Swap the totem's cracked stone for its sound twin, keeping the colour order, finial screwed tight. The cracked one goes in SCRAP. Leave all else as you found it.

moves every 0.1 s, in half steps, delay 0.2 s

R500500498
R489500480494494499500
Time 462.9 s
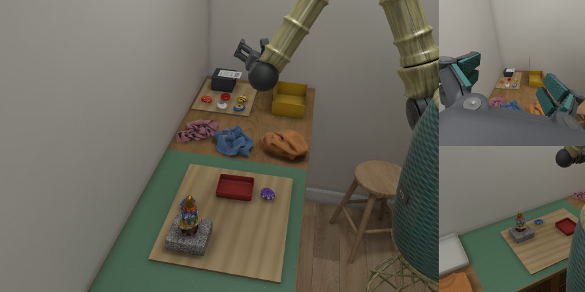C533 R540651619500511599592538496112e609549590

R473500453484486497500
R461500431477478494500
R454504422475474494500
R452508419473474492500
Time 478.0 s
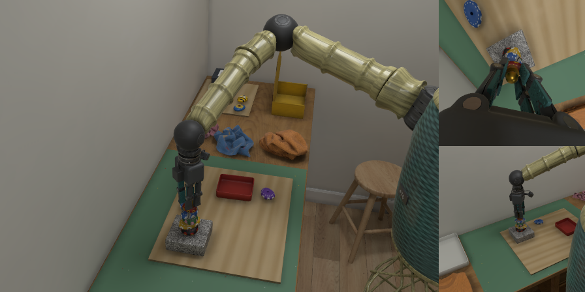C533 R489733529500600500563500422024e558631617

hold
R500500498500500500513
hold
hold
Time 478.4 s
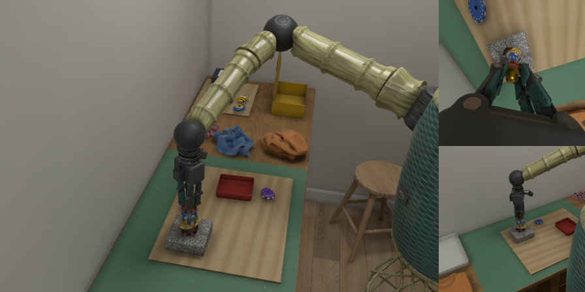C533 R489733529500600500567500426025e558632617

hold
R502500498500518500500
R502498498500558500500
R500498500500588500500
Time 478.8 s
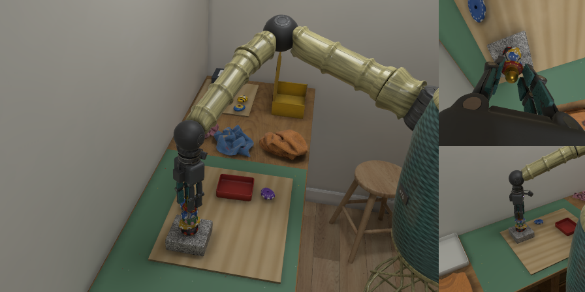C533 R489733528500600500566500425038e558632617

R500500500500600500500
R500502500500604500500
R500500500500604500500
R500498500500602500500
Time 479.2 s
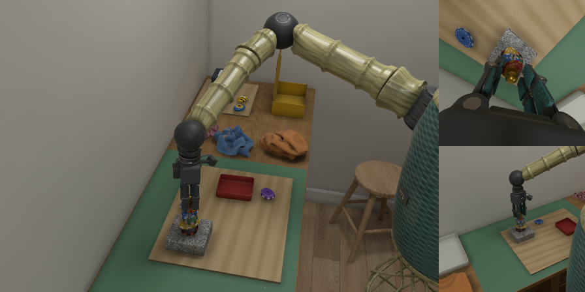C533 R489733529500600500505500400038e558629616

R500498500500602500500
R500498498500602500500e499492496
R500500498500602500500
R500500500500602500500e497452471
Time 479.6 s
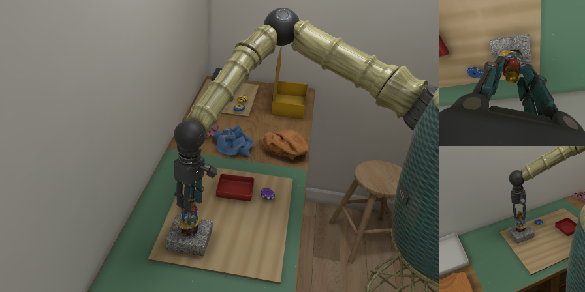C533 R489733529500600500433500426038e558625614

R500498500500602500500
R500496498500602500500
R502500500500604500500e499470480
R500500502500602500500
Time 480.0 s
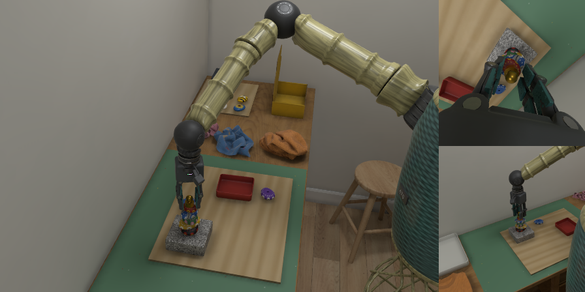C533 R489733528500600500400500495038e557618610

R500500498500604500500
R501498496500602500500
R502498498500604500500
R500498500500602500500
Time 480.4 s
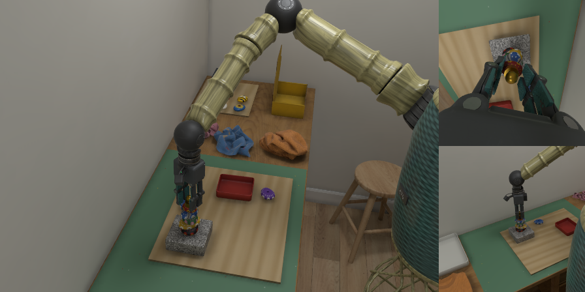C533 R489733529500600500426500568038e557612605

R500500502500604500500
R500498500500604500500
R500498498500602500500
R500498498500596500500e498476475
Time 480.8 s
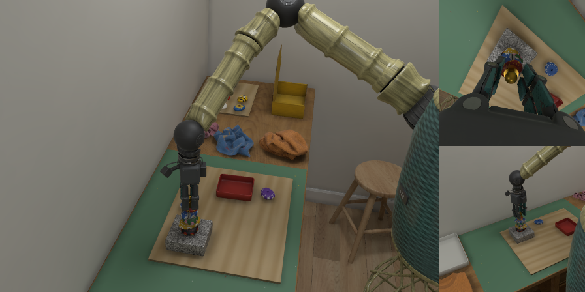C533 R489733529500600500487500599038e557606600

R500498500500594500500
R500500500500598500500
R500500498500604500500
R500498498500606500500
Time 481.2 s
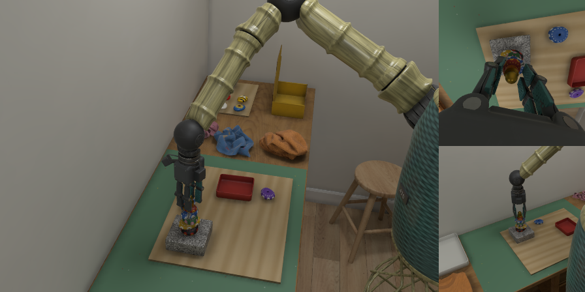C533 R489733529500600500558500581038e557599594

R502498500500600500500
R500498500502560500500
R500500500502520500500
hold
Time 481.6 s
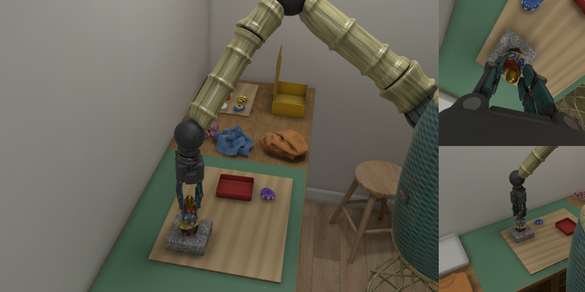C533 R489733529500600500599500510038e557591584

hold
R500498500500498500477
hold
hold
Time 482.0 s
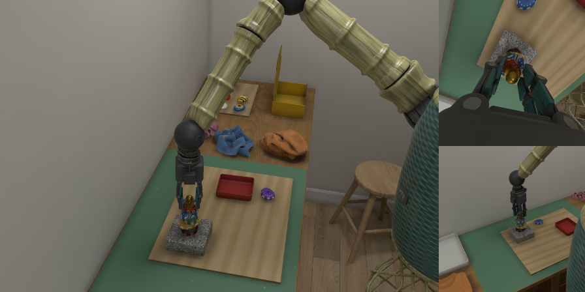C533 R489733529500600500600500507038e557590582

hold
R500500500500494500500
R500500500500454500500
R500500500500412500500
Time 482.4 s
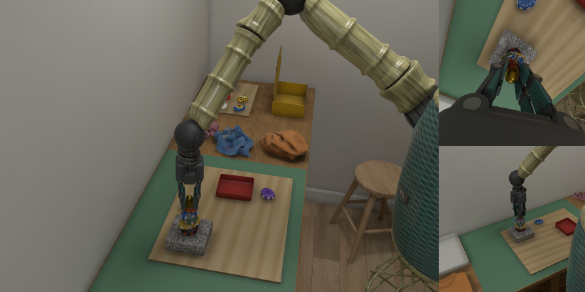C533 R489733529500600500600500508025e557590582

R500500500500396500500
R500502500500394500500
R500502498500392500500
R500502498498392498500
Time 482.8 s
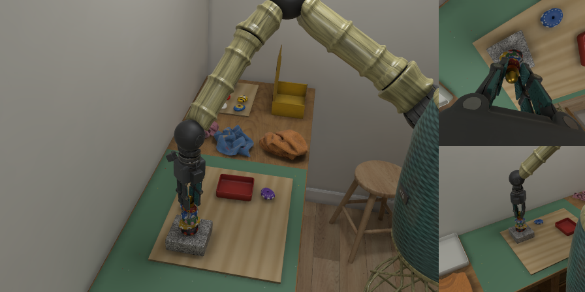C533 R489733529500600501575500566025e557596590

R500502498498392498500e500538536
R502502498500394500500
R502502498500394500500
R502500500500396500500
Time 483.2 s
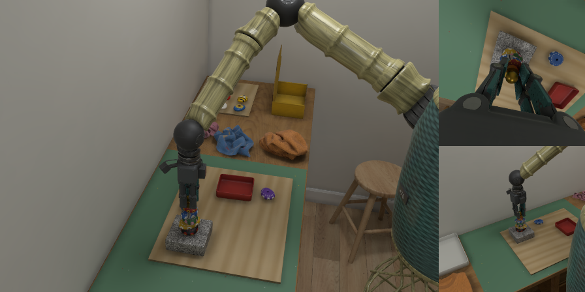C533 R489733529500600500512500599025e557605600

R502500500500398500500
R502500500500398500500
R502500500500396500500
R502500500500396500500
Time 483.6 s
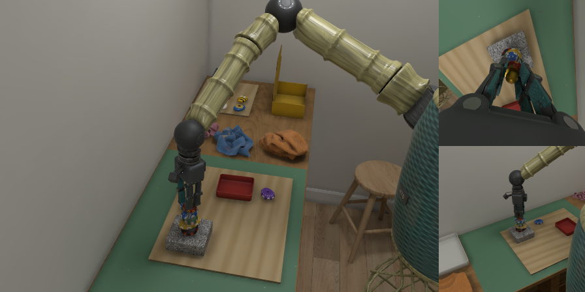C533 R489733528500600500430500572025e557612606

R502500500500398500500
R502500500500400500500
R500500500502398500500
R500500500502398500500
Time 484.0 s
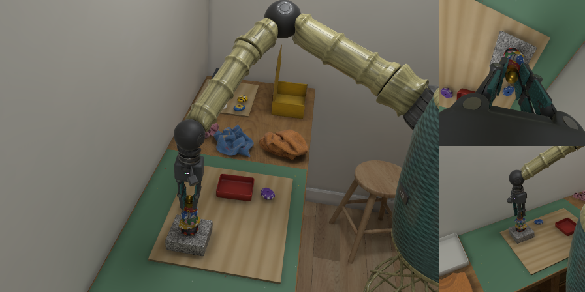C533 R489732528500600500400500501025e558618610

R500500500500398500500
R500500500500398500500
R500500500500398500500
R500500500500396500500
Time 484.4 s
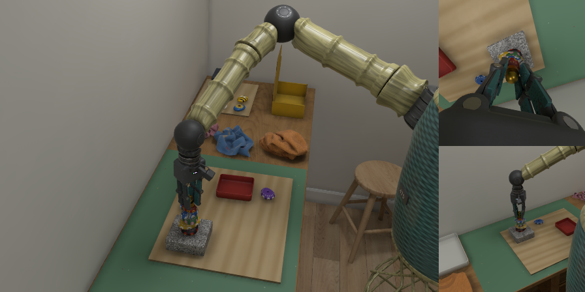C533 R489732529500600500428500430025e558622613

R500500500500396500500
R500500500500398500500
R500500500500396500500
R500500498500396500500
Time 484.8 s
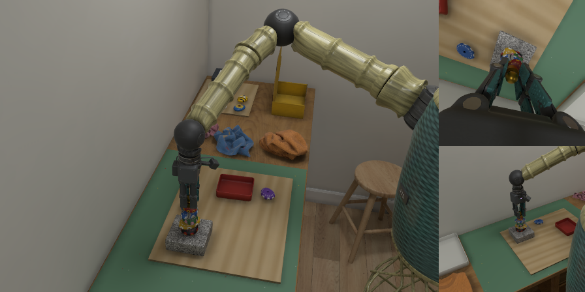C533 R489732529500600500499500400025e558626615

R500500498500408500500
R500500498500446500500
R500500498500482500500
hold
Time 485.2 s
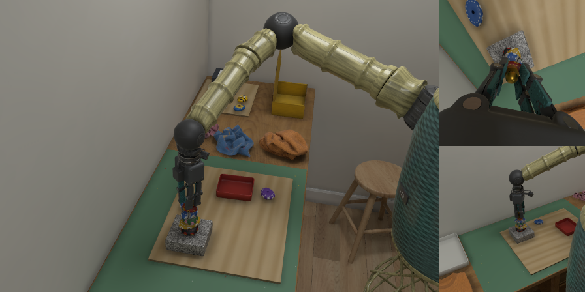C533 R489732529500600500564500423025e558629617

hold
R500500498500500500513
hold
hold
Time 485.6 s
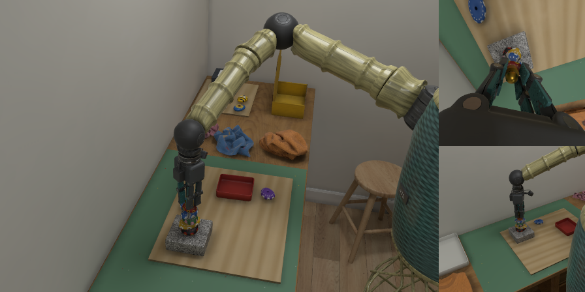C533 R489732529500600500567500426025e558630617

hold
R500500500500510500500
R500500500500548500500
R500500498500586500500
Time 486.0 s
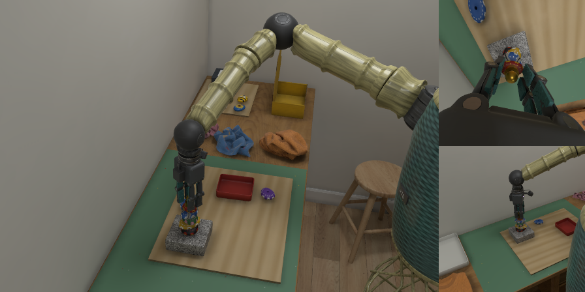C533 R489732529500600500566500425038e558630617

R500500498500602500500
R500498500500604500500
R500498500500602500500
R500498500500602500500
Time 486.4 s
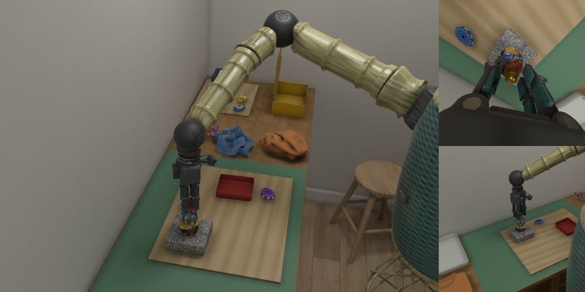C533 R489733528500600500509500400038e558627615

R502498498500602500500
R502498498500602500500e497454471
R500500500500602500500
R498498500500604500500
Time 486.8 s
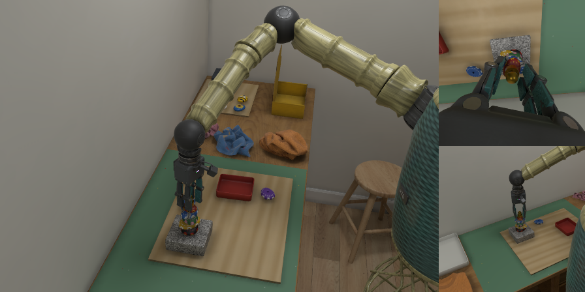C533 R489733529500600500436500423038e558623614

R500500500500602500500e498470477
R500498500500602500500
R500498498500602500500
R500498498500604500500
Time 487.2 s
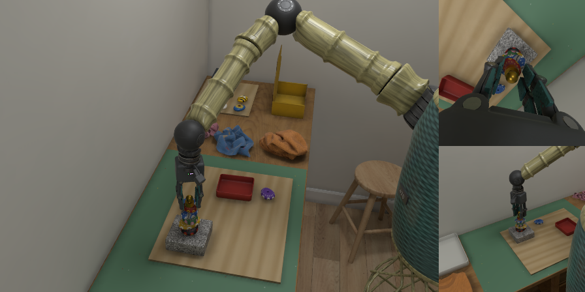C533 R489733529500600500400500492038e557614608

R500498500500602500500
R500498500500602500500
R502500500500600500500
R500498498500594500500
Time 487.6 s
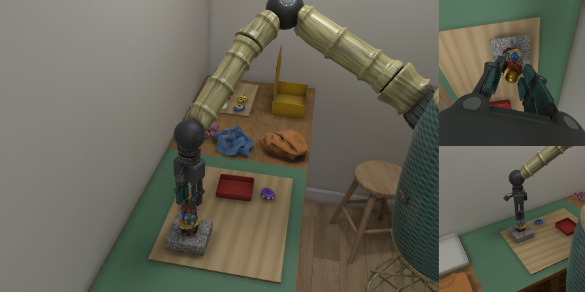C533 R489732529500600500418500557038e557608603

R500498498500592500500
R500500500500598500500e500476476
R500500500500604500500
R500500500500606500500
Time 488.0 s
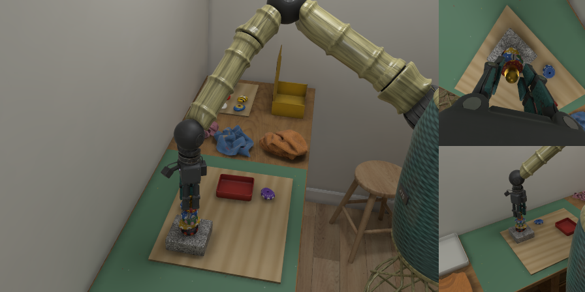C533 R489732529500600500487500599038e557602597

R500498498500606500500
R502498498500608500500
R500498500500608500500e500456439
R500498500500608500500
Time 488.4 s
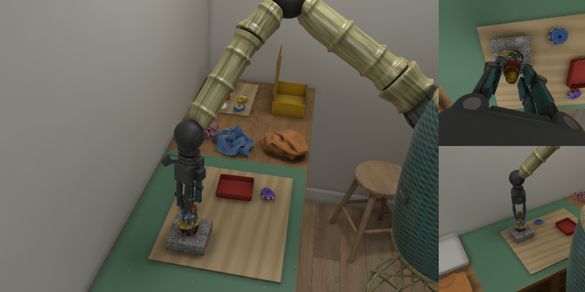C533 R489733529500600500564500577038e557595589

R500498498500602500500
R500500500500566500500
R500498500
hold
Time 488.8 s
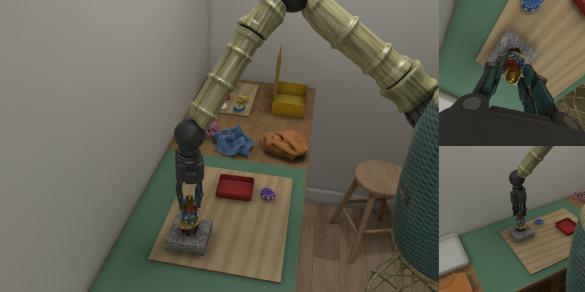C533 R489733528500600500599500510038e557586576

hold
R500500498
hold
hold
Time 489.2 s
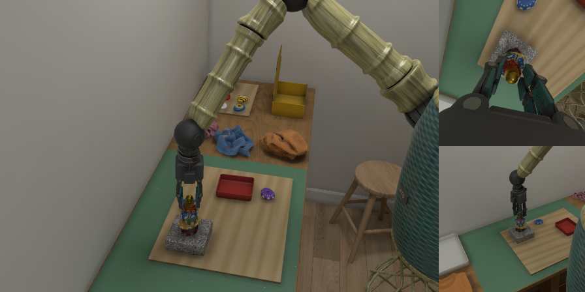C533 R489732529500600500600500507038e557585574

R500500498
hold
hold
hold
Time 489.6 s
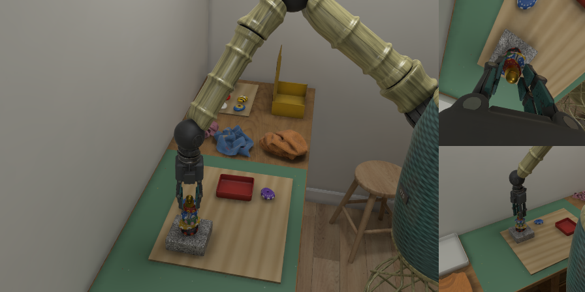C533 R489733528500600500600500507038e557586574

hold
R500500500500500500477
hold
hold
hold
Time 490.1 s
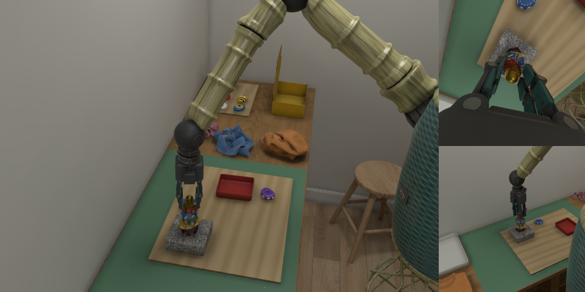C533 R489733528500600500600500507038e557586574

R500498498500480500500
R500498498500438500500
R500498498500404500500
R500500498500392500500e500538561
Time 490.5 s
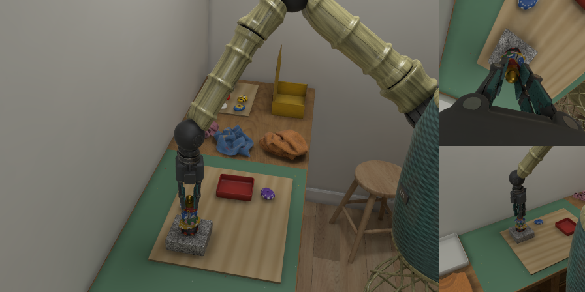C533 R489733528500600500599500513024e557586575

R500500498500392500500
R500500498500392500500
R500500498498392500500
R500500498498392498500
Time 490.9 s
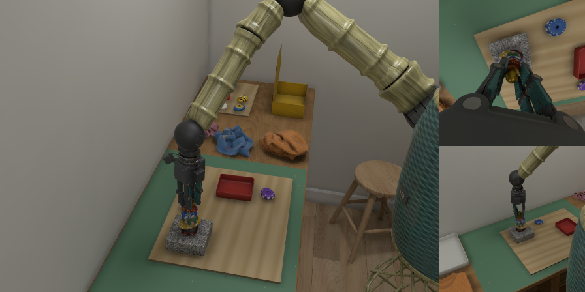C533 R489733528500600501562500579024e557594587

R500500498500392498500e499538540
R500500498500394500500
R500498498500394500500
R500498498500394500500
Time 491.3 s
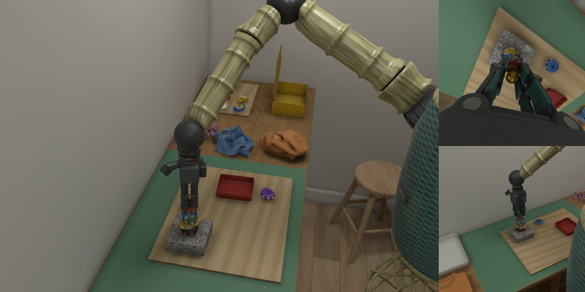C533 R489732528500600500494500600024e557603598

R500498498500398500500
R500498498500398500500
R500498498500398500500
R500498498500398498500
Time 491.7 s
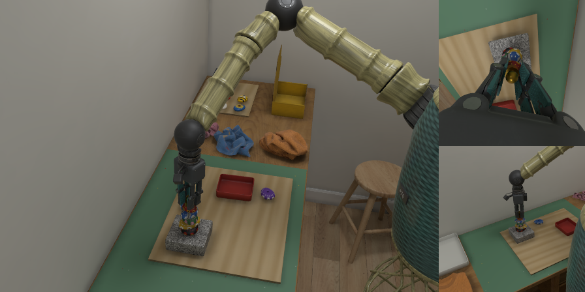C533 R489732529500600500418500557024e557610605

R500498498500398498500
R501498496500396500500
R501498496500398500500
R500498498500398500500
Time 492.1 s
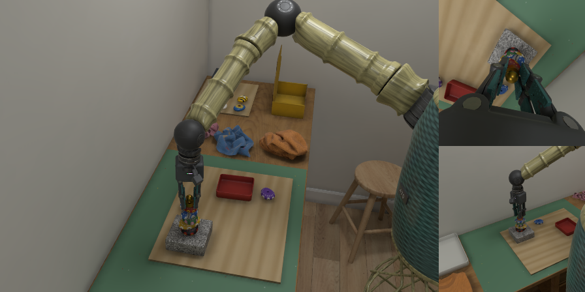C533 R489732529500600500402500481024e557617609

R500498498500398500500
R501498496500398500500
R501498496500396500500
R501498496500396500500
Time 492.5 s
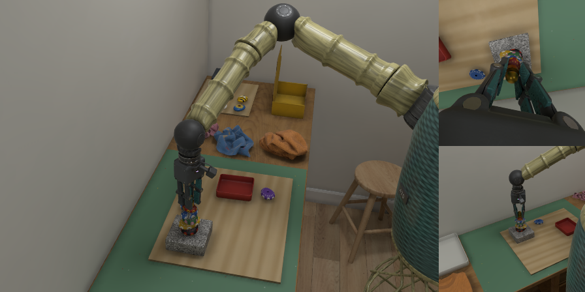C533 R489732529500600500443500418024e558622613

R501498496500396500500
R501500496500398500500
R501500496500398500500
R501500496500424500500
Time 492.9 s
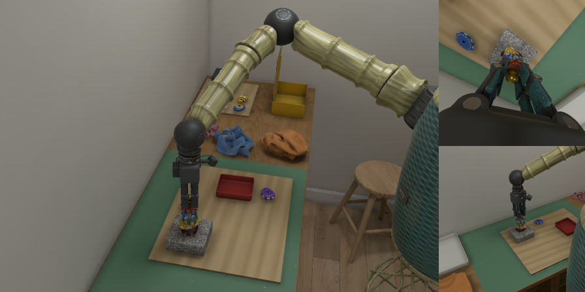C533 R489732529500600500509500400024e558626615

R501500496500466500500
hold
hold
R501500496500500500513
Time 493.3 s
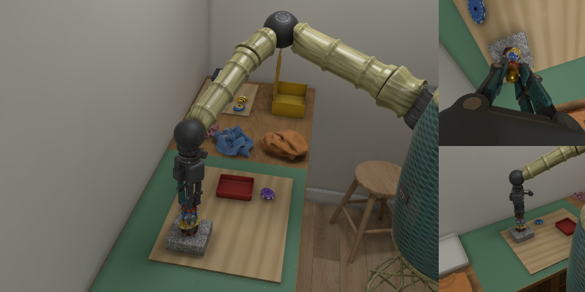C533 R489732529500600500566500425024e558628616

hold
hold
hold
R502498500500510500500
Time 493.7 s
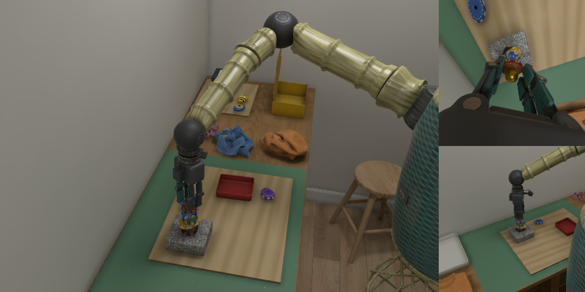C533 R489732528500600500567500426037e558628616

R502498500500548500500
R500500500500584500500
R500500498502598500500
R500502498500600500500
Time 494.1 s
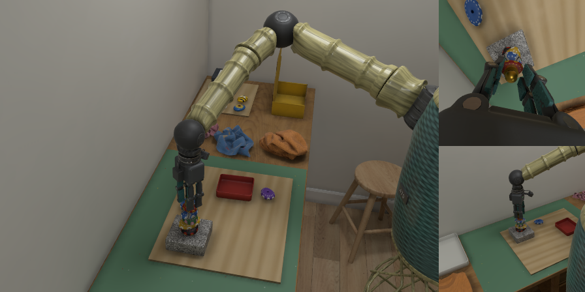C533 R489732528500600500554500416038e558627616

R500500498500600500500
R502500500500602500500
R500498500500600500500
R500500500500602500500
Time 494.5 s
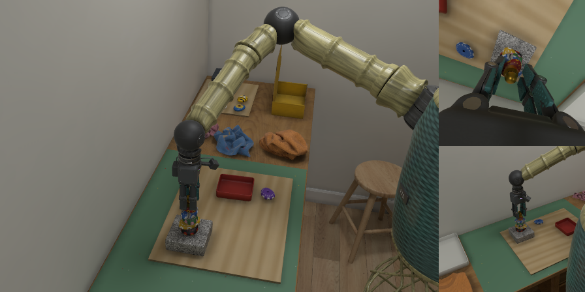C533 R489733528500600500481500402038e558624613

R500498500500600500500
R500498498500602500500
R500500498500600500500
R500500500500600500500
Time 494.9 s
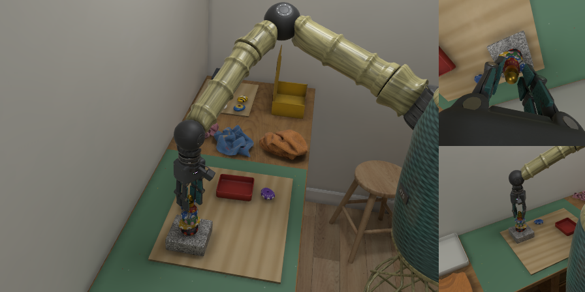C533 R489732528500600500418500443038e557619611

R500498500500602500500
R502498500500602500500e500468478
R500498498500600500500
R500498498500604500500
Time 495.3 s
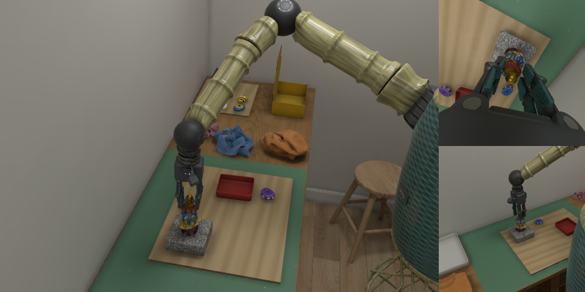C533 R489733528500600500402500517038e557615608

R500500500500606500500
R500500500500606500500
R500500500500606500500
R500498498500604500500
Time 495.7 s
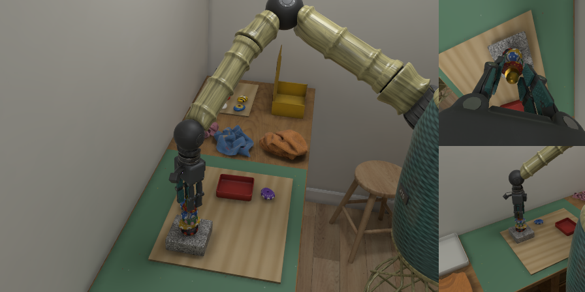C533 R489732528500600500435500576038e557608602

R500498498500606500500
R500498500500606500500e500456451
R500498500500606500500
R500498498502604500500
